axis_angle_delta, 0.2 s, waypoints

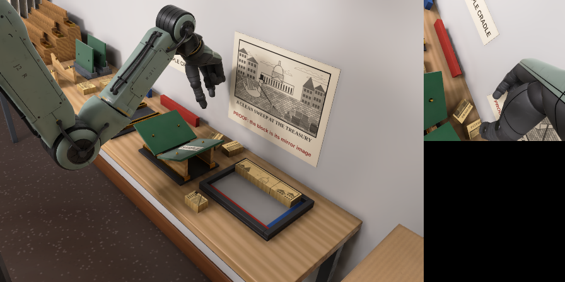R 551 -243 175, 0 -26 -96, 100 1 0, 32, tips 19 21 148, 19 92 150, 8 52 89, -13 48 80. Base. Camera -346 -540 646, 80 25 -55, 32 -95 5

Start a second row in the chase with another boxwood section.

position: 2.0 5.7 -1.1; rotation: 0.58 -0.06 -0.81 13.3; gripper: 3.2; thumb: 0.0 -0.1 0.0; index: 0.0 0.0 0.0; middle: -0.1 0.0 0.0; ring: 0.0 0.0 0.0
base: 0.0 0.0 0.0
